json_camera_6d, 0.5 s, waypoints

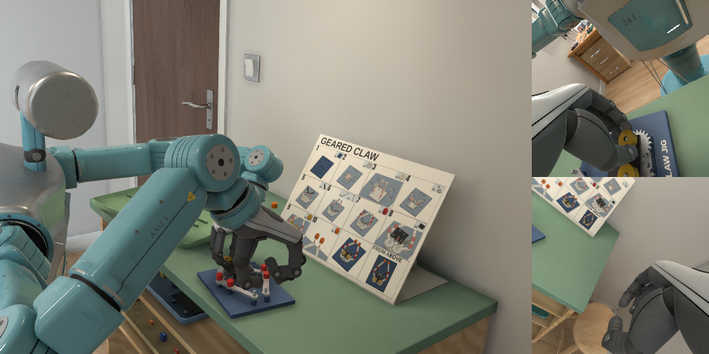R 5 155 734, -4 95 30, 90 -10 43, 8, tips 18 30 107, 18 63 108, 6 43 74. L -85 177 1150, -5 96 29, 56 -21 80, 16, tips 15 -30 124, 24 -61 125, 7 -60 124. Base. Camera 574, 5 -95 -30
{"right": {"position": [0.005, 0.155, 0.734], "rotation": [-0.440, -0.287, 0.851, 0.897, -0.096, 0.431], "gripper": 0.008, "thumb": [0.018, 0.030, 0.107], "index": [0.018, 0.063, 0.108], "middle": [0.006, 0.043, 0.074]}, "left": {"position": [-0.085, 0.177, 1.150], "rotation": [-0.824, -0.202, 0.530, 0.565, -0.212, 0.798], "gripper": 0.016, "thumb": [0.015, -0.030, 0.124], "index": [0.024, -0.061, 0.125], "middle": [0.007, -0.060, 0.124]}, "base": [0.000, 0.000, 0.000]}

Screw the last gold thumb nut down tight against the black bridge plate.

{"right": {"position": [0.004, 0.154, 0.734], "rotation": [-0.441, -0.288, 0.850, 0.897, -0.097, 0.432], "gripper": 0.008, "thumb": [0.018, 0.030, 0.107], "index": [0.018, 0.063, 0.108], "middle": [0.006, 0.043, 0.074]}, "left": {"position": [-0.084, 0.176, 1.150], "rotation": [-0.807, -0.209, 0.553, 0.589, -0.211, 0.780], "gripper": 0.017, "thumb": [0.014, -0.028, 0.124], "index": [0.024, -0.062, 0.125], "middle": [0.007, -0.061, 0.124]}, "base": [0.000, 0.000, 0.000]}
